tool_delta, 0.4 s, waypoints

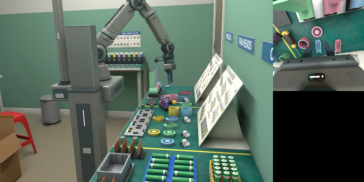R 213 373 1714, 7 100 -4, 30 2 95, 42. Base. Camera 1285, -1 24 97, 100 4 0

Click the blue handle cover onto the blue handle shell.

R490493558499484502500 B500500500
